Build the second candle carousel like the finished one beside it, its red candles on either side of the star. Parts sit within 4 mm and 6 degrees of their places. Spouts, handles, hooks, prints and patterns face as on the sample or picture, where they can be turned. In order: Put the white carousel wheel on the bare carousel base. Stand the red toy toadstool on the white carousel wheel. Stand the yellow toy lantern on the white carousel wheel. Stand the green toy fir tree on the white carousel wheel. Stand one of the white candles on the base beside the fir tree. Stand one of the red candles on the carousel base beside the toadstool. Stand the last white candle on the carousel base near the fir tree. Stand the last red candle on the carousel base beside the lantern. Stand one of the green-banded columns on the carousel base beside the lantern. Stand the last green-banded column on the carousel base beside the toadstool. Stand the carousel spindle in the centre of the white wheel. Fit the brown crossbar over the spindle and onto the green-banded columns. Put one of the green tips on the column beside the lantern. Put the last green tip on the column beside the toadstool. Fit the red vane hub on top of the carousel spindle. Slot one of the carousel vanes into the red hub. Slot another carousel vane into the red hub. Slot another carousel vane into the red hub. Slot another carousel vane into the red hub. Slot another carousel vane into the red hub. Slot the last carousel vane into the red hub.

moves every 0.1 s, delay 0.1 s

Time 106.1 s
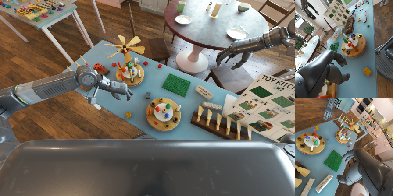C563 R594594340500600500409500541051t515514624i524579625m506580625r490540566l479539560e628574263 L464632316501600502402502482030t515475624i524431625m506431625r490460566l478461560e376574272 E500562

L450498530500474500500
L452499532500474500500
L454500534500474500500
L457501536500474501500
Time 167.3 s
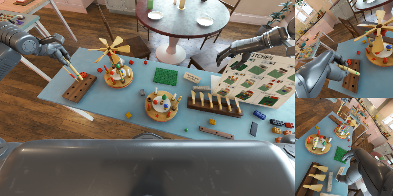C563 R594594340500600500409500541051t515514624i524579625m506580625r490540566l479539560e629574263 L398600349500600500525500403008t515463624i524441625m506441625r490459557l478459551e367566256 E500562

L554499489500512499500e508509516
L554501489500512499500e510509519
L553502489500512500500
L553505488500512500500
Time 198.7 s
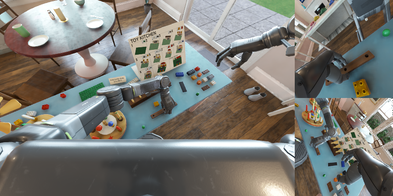C563 R594594340500600500409500541051t515514624i524579625m506580625r490540566l479539560e628574263 L529673313500600500450500587024t515474625i524435625m507435626r490460566l479461560e461599296 E500562

Lt501488498i499502499m499506498r500500498l500499498
L499497499t502483496i499504498m499508497r500500497l500500497
L499487499i499506498m500508497r500500497l501500497
L498474499500501500500t501485496i499507498m500509497r500500497l501500497
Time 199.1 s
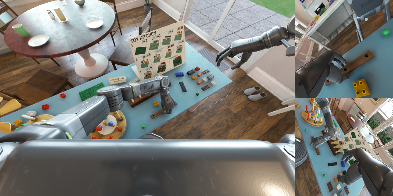C563 R594594340500600500409500541051t515514624i524579625m506580625r490540566l479539560e628574263 L529673313500600500450500587022t515473625i524436625m506436626r490460564l479461558e460599296 E500562

L495459498r500500497e481482517
L491449497500501500500r500500497l500500498e475476521
L486445495499501500500r500500497l500500498e471477518
L481446493499501500500
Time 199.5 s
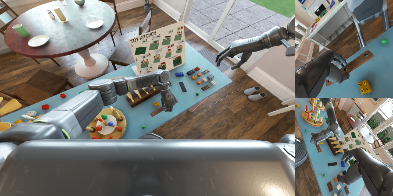C563 R594594340500600500409500541051t515514624i524579625m506580625r490540566l479539560e627574263 L528658313500600501451499587022t515473624i524436625m506436626r490460560l479461555e452593302 E500562

L476446492499501500500r500499498l500499498
L471449491500501500500
L466454490500502500500
L463457489t500485496r499499499l500499499
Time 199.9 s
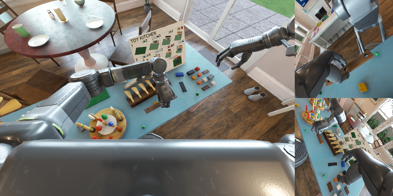C563 R594594340500600500409500541051t515514624i524579625m506580625r490540566l479539560e628574263 L518636310500600500452500588022t515473624i523436625m506436626r491460558l479460553e438586307 E500562

L459460487499501500500e461483501
L457464486499501500500e459483497
L453468485r500499499l500499499e458485493
L451470485499501500500
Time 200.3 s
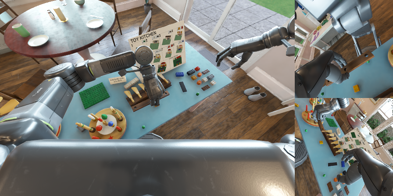C563 R594594340500600500409500541051t515514624i524579625m506580625r490540566l479539560e628574263 L502619305501600500454500589022t515473624i523436625m506436626r490459557l478459552e421579306 E500562

L449474485499502501500
L448476485
L447481484
L447484484500501500500
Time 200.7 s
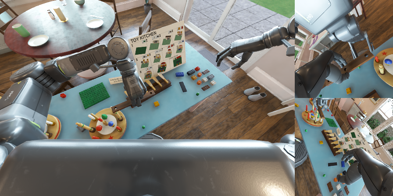C563 R594594340500600500409500541051t515514624i524579625m506580625r490540566l479539560e628574263 L482608299500600500456500590022t515473624i523436625m506436626r490458556l478458551e402573300 E500562

L446487483500502500500e456485467
L445490483e457484462
L445494483499501500500e460486457
L446499484499501500500e464487454
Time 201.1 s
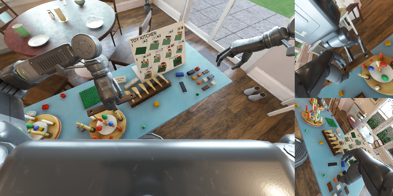C563 R594594340500600500409500541051t515514624i524579625m506580625r490540566l479539560e628574263 L460602292500600501457499590022t515473624i523436625m506436626r490458556l478458551e384568286 E500562

L450506485e469486454
L459511487500501501500
L474515492
L488515497
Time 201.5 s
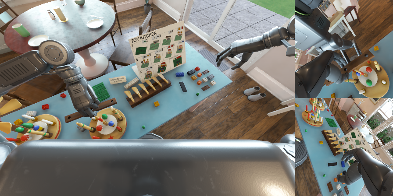C563 R594594340500600500409500541051t515514624i524579625m506580625r490540566l479539560e628574263 L439604286501600500458500591022t515473624i523436625m506436626r490458556l478458551e370562267 E500562

L497511500
L499506500
L500502500
hold
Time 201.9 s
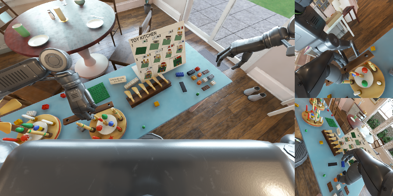C563 R594594340500600500409500541051t515514624i524579625m506580625r490540566l479539560e628574263 L436609285500600500459500591022t515473624i523436625m506436626r490458556l478458551e369563263 E500562

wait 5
L500500500
hold
L500500500
hold
hold
hold
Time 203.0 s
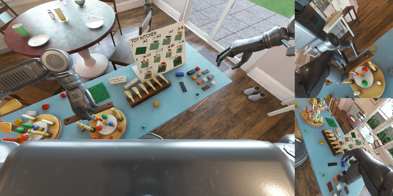C563 R594594340500600500409500541051t515514624i524579625m506580625r490540566l479539560e628574263 L436610285500600500459500591022t515473624i523436625m506436626r490458556l478458551e369563264 E500562

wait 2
L499500500499501498500
L499501500498502496500
L499502500498501497500
L500502500
L500503500
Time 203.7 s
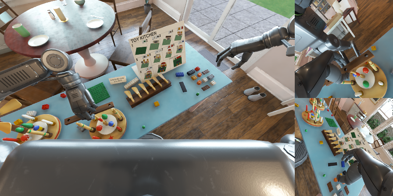C563 R594594340500600500409500541051t515514624i524579625m506580625r490540566l479539560e628574263 L436610285503600498460503592022t515473624i523436625m506436626r490458556l478458551e369563263 E500562

L500504500
L499504500t499485496m500509496r500499499
L499503499
L500502499
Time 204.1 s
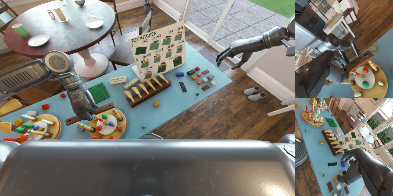C563 R594594340500600500409500541051t515514624i524579625m506580625r490540566l479539560e628574263 L436612285503600498460503592022t514473624i523436625m507436626r490458556l478458551e369564263 E500562

hold
hold
L499499500
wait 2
L500506500500498500500
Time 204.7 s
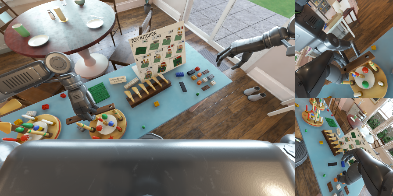C563 R594594340500600500409500541051t515514624i524579625m506580625r490540566l479539560e628574263 L436613285503600498460503592022t514473624i523436625m507436626r490457556l478458551e369564263 E500562

L501512501500495500500t502485496i500505499
L501514501
L501512500
L501508499
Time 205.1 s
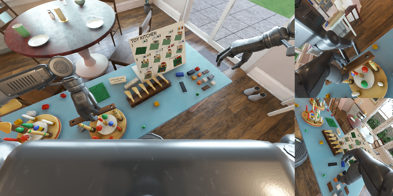C563 R594594340500600500409500541051t515514624i524579625m506580625r490540566l479539560e628574263 L437618286503600498456503590022t514473624i524436625m507436626r490457556l478458551e369565263 E500562

L500504500
L500502500
hold
hold
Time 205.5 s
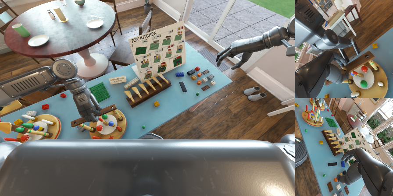C563 R594594340500600500409500541051t515514624i524579625m506580625r490540566l479539560e628574263 L437620286503600498456503590022t515473624i524436625m507436626r490457556l478458551e369566263 E500562

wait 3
L500500500499501501500
hold
L500501500
L500502500
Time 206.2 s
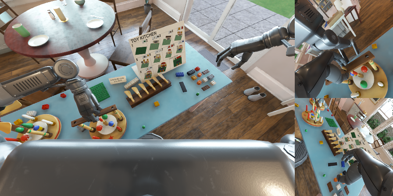C563 R594594340500600500409500541051t515514624i524579625m506580625r490540566l479539560e628574263 L437620286503600497457504590022t515473624i524436625m507436626r490457556l478458551e370567264 E500562

L500503499
L499504499
L499504500
hold
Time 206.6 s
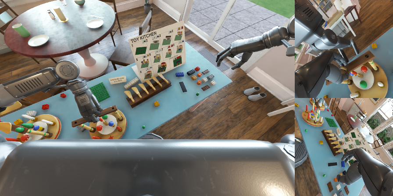C563 R594594340500600500409500541051t515514624i524579625m506580625r490540566l479539560e628574263 L437621285503600497457504590022t515473624i524436625m507436626r490457556l478458551e370567264 E500562

L500501500
hold
hold
hold
L500503499
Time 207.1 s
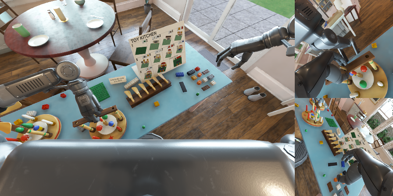C563 R594594340500600500409500541051t515514624i524579625m506580625r490540566l479539560e628574263 L437622286503600497457504590022t515473624i524436625m507436626r490457556l478458551e370568264 E500562

L500508499500501500500
L499509499
L499508500
L500506500
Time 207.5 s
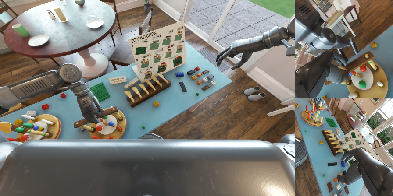C563 R594594340500600500409500541051t515514624i524579625m506580625r490540566l479539560e628574263 L437625285502600497458504591022t515473625i524436625m507436626r490457556l478458551e370569264 E500562

L500504500t502485496i499506498
L500502499
hold
R499499500
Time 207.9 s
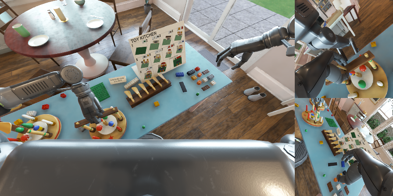C563 R594594340500600500409500541051t515514624i524579625m506580625r490540566l479539560e628574263 L437627285502600497458504591021t515473624i524436625m507436625r490457556l478458551e371569264 E500562

hold
Lt501489497i499504499m499507497
L499500500t500496499i500501499m500502499
L499499500t500501500i500499500m500499500
L500498500t500501500i500499500m500499500
L500499500t500502500i500498500m500498500
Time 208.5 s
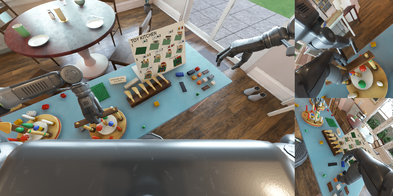C563 R594594340500600500409500541051t515514624i524579625m506580625r490540566l479539560e628574263 L437626285502600497458504591024t515474625i524435625m507435626r490457556l478458551e371569264 E500562

Lt500502500i500498500m500498500
Lt500505500i500495500m500494500r500501502l500501501
Lt500508500i500491500m500490500
Lt500506500i500492500r500502506l501502505
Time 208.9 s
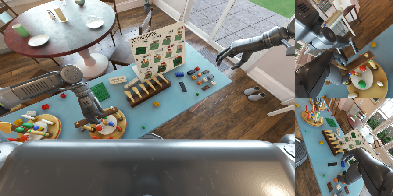C563 R594594340500600500409500541051t515514624i524579625m506580625r490540566l479539560e628574263 L437626285502600497458504591033t515478625i524431625m507430626r490458557l478459551e371569264 E500562

Lr500501504l501501503
Lm499499500l501501506
R498499499t500503500i500497500m500497500 L499497500r500500505
R488501499500498500500t500505500i500495500m500495500 L499487500500499500500l500501504
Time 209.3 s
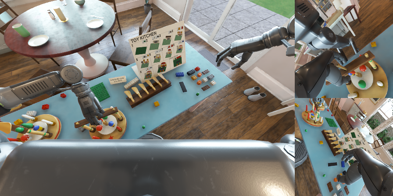C563 R594594340500600500409500541051t515514624i524579625m506580625r490540566l479539560e628574263 L437626285502600497458504591044t515483624i524425625m506424626r490459561l479460557e371569264 E500562

R475502499500497500500t500505500i500495500m500495500 L499474500500496500500r500501503
R460504498500495500500t500504500i500495500m500495500 L495461505500490501500r500500501
R449506497500494500500t500504500 L489452512500484501500
R444508495500493500500t500506499i500497499m500497499r500500499l500500499 L483451520501480500500
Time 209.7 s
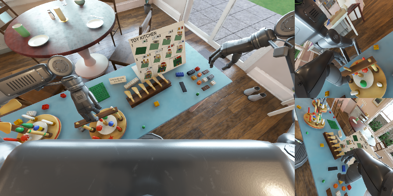C563 R582595340500600500407500536039t515519624i524573625m506573625r490540566l479539560e626576266 L436614287502600497449503586044t515483624i524424625m506424626r490460565l479461560e369565262 E500562

R443509493500493500500t500501500i500499500m500499500r500499500l501500500 L477455527501477500500
R445510490500493500500t500505499i500497499m500497499r500500499l500500499 L473461533500476500500
R445512487500493500500t500499500i500501500m501500500r500500501l500500501 L471465537500476501500
R447513484500493501500 L469469539500475501500
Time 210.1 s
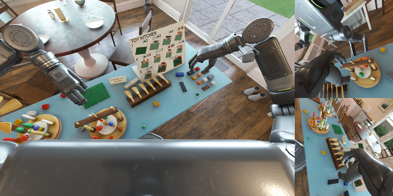C563 R559600336501600500404501526031t515524624i524570625m506570625r490540565l479539559e620583273 L426596299503600499424503565044t515483624i524424625m506424626r490460566l479461560e366558257 E500562

R449514482500493501500i500502501 L468472539500474501500e499490500
R451516478500493500500 L466475539500473501500
R453517475500493500500 L466476540501473501500
R455519472500492501500 L465478540501472501500
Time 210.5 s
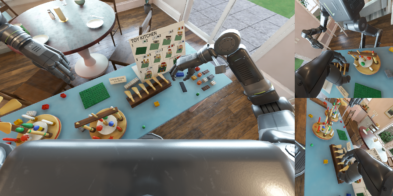C563 R537606328501600500401501516035t515522624i524572626m507571625r490540567l479539560e612589278 L412585316502600499405502532044t515483624i524424625m506424626r490460566l479461560e366554257 E500562

R457521470500492501500 L463479539500470501500
R460523467500493500500 L462480537500469501500
R462524465500493500500 L461481534500470502500
R464526464500493501500 L463483527500472502500
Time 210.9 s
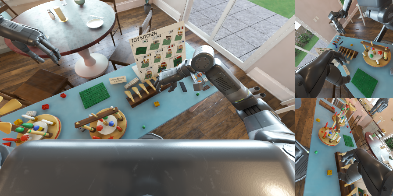C563 R519616315501600500400501506035t515522624i524572626m507571625r490540567l479539560e605597280 L396576332502600499401502489044t515483624i524424625m506424626r490460566l479461560e367553260 E500562

R467528464500493501500 L467486519500476502500
R471531463500493500500 L476490510501483501500
R473533463500493500500 L485494503501490501500
R476537465500493501500 L493497500501495501500
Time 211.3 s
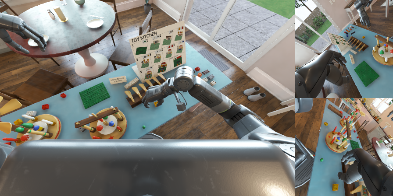C563 R506628300501600500400501495035t515522624i524572626m507571625r490540567l479539560e597606277 L384572339501600499409501460044t515483624i524424625m506424626r490460566l479461560e368551262 E500562

R478541468500492501500
R482546472500492500500
R485548477500493500500
R490545484500494501500
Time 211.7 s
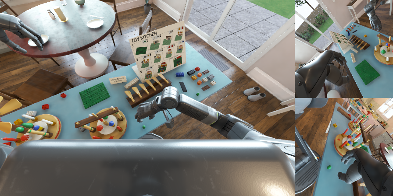C563 R497646288501600500401501484035t515522624i524572626m507571625r490540567l479539560e592614270 L383571339500600500410500457044t515483624i524424625m506424626r490460566l479461560e368551261 E500562

R495542490500495501500
R499532495500496500500
R500522498
R500512500
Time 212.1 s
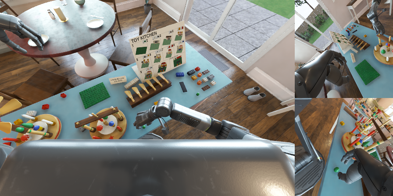C563 R494662284501600500403501477035t515522624i524572626m507571625r490540567l479539560e590617265 L383571339500600500410500457044t515483624i524424625m506424626r490460566l479461560e368551261 E500562

R501506500
hold
R501500500
hold
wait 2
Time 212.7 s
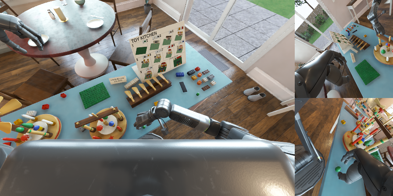C563 R494665284501600500403501477035t515522624i524572626m507571625r490540567l479539560e589618264 L383572339500600500410500457044t515483624i524424625m506424626r490460566l479461560e368551261 E500562

hold
hold
L502498500
L503498500
R502500500
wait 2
R501503500500499501500
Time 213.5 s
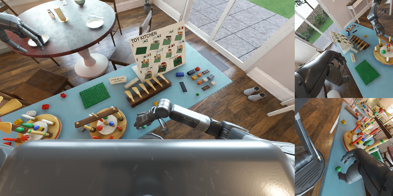C563 R495665284501600500403501477035t515522624i524572626m507571625r490540567l479539560e589618264 L383571339500600500410500457044t515483624i524424625m506424626r490460566l479461560e368551262 E500562

R502508500
R502514500
R501517500t500502501i500496500m500498501
R500513500t500504501i500494500m500496501
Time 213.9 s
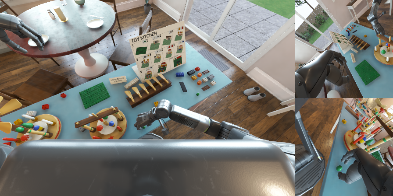C563 R495668284500600500403500477035t515522624i524572626m507571625r490540567l479539560e589618263 L383571339500600500410500457044t515483624i524424625m506424626r490460566l479461560e368551262 E500562

R500507500t500505500i500494500m500495500
Rt500506500i500494500m500494500
Rt500506500i500494500m500494500
Ri500494500m500494500
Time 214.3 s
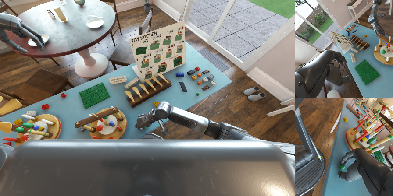C563 R495673284500600500403500476024t515527625i524565626m507566626r490540567l479539560e589619263 L383571339500600500410500457044t515483624i524424625m506424626r490460566l479461560e368551262 E500562

Rt500505500i500494500m500494500
Rt500503500i500494500m500494500
Rt500503499i500498499m499498499
Rt500508498i499497499m499497498r500500498l500500499
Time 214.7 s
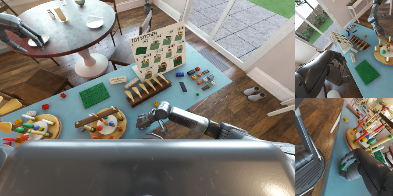C563 R495672284500600500403500476014t515530625i524559626m507560626r490540567l479539560e589619263 L383571339500600500410500457044t515483624i524424625m506424626r490460566l479461560e368551262 E500562

Rt501513496i499496498m499496497r500500497l501500497
R501498500t501514496i499494498m500495498r500500497
R501488500i499493497m500494497r500500497l501501497
R500475500r500500497
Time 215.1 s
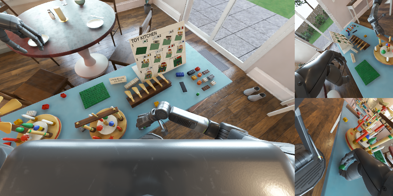C563 R495672284500600500403500476012t515532624i524559626m506559625r490540564l479539558e589619263 L383571339500600500410500457044t515483624i524424625m506424626r490460566l479461560e368551262 E500562

R498459501500501500500i498493498r500500497l500500498
R496449502500502500500m500494498r500500497l500500498
R492443502500502500500e489497517
R488443504500502500500r500501497l500501498
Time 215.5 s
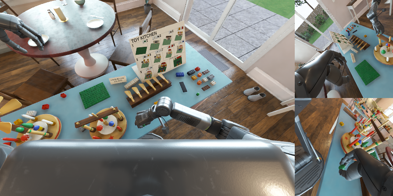C563 R494657284500600500402500478011t515532624i524558626m506559625r490540560l479540555e589617266 L383571339500600500410500457044t515483624i524424625m506424626r490460566l479461560e368551262 E500562

R483445505
R478448507500501500500r500501498l500501498
R471450509500502500500
R466454510r499501499l500501498
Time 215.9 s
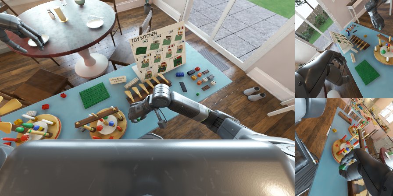C563 R487634286499600501402500480011t515532624i524558626m506559625r490541558l478541553e580615277 L383571339500600500410500457044t515483624i524424625m506424626r490460566l479461560e368551262 E500562

R461461512500502500500
R457468513 L501499499
R458479513500501500500r500501499
R462488511500501500500
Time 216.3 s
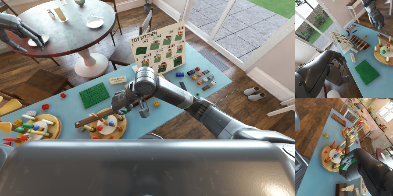C563 R471618291500600501402500483011t515532624i524558626m506559625r490542557l478542551e560609290 L383571339500600500410500457044t515483624i524424625m506424626r490460566l479461560e368551261 E500562

R475500507e481489510
R487507503500501501500e495492507
R497508501
R501505500
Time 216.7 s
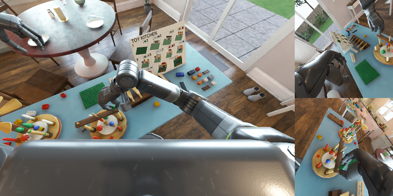C563 R459617295500600500401501484011t515532624i524558626m506559625r490543556l478542551e551604294 L383572339500600500410500457044t515483624i524424625m506424626r490460566l479461560e368551261 E500562

hold
hold
hold
hold
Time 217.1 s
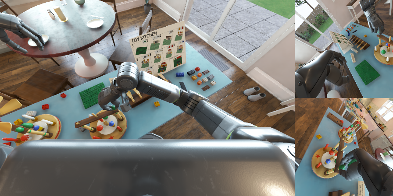C563 R458618295500600500401500484011t515532624i524558626m506559625r490543556l478542551e551605294 L383571339500600500410500457044t515483624i524424625m506424626r490460566l479461560e368551261 E500562

hold
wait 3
R501499498
hold
hold
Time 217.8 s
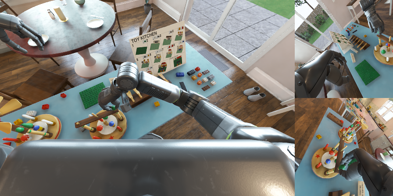C563 R459618295500600500401500484011t515532624i524558626m506559625r490543556l478542551e551605294 L383571339500600500410500457044t515483624i524424625m506424626r490460566l479461560e368551261 E500562

hold
hold
R501500500
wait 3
R501500500498500504500t502517495i498490497m499493497
R501502501495500507500t503518494i498490496m499492497
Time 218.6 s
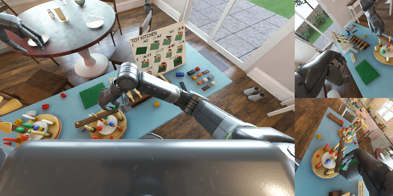C563 R458619295500600500401500484011t515532624i524558626m506559625r490543556l478542551e551605294 L383571339500600500410500457044t515483624i524424625m506424626r490460566l479461560e368551261 E500562

R501503501496500506500
R501503500
R501503499
R501503499
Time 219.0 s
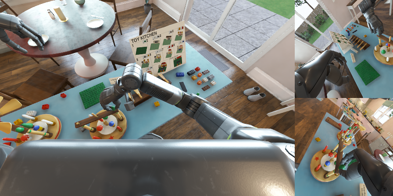C563 R458620295493600495402492484010t516533624i524558625m506559625r490543556l478542551e554608291 L383571339500600500410500457044t515483624i524424625m506424626r490460566l479461560e368551261 E500562

R501503500
R501503500
R501504499
R501505499
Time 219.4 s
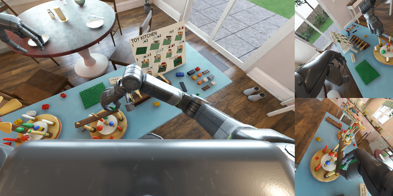C563 R458621295493600496402492484010t516533624i524558625m506559625r490543556l478542551e554608291 L383571339500600500410500457044t515483624i524424625m506424626r490460566l479461560e368551261 E500562

R502506499t501517494i498489496
R502506499
R502507499
R502507500
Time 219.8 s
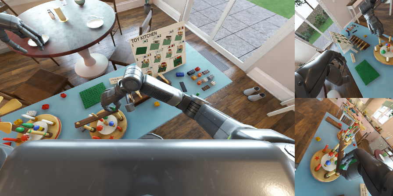C563 R458622295492600496402492484010t515533624i524558625m506559625r490543556l478542551e554608291 L383571339500600500410500457044t515483624i524424625m506424626r490460566l479461560e368551261 E500562

hold
hold
hold
R501502499t501508498i499495498m500496498
R501500499t500500501i500499500m500499500
